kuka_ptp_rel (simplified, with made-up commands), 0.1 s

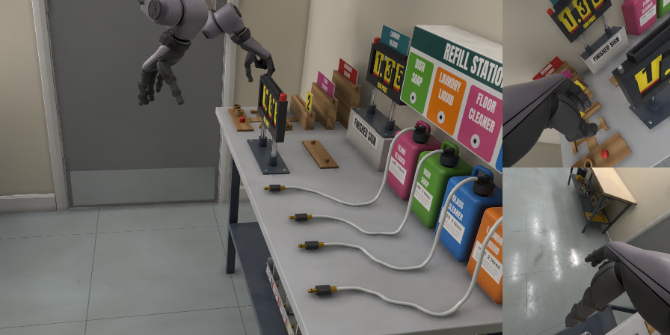R joints 52 -22 18 155 94 -15, 522 16 1024, 22 9 -97, -74 -63 -23, 96, tips 15 -12 123, 26 105 124, 5 106 125, -16 106 122, -40 102 103. L joints -43 8 108 -35 -64 98, 158 409 952, 0 1 -100, -23 -97 0, 32, tips 15 -23 125, 23 -70 125, 5 -71 125, -11 -40 66, -27 -37 59. Torso joints 716. Base. Camera 1720 -200 1453, -83 32 -45, 33 94 6

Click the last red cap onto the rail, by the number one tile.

R: PTP_REL {A1 0.04, A2 0.01, A3 -0.06, A4 0.01, A5 -0.03, A6 0.00}
L: PTP_REL {A1 0.39, A2 -0.92, A3 -4.51, A4 -2.15, A5 2.74, A6 3.57}
L: GRIP(32.6)
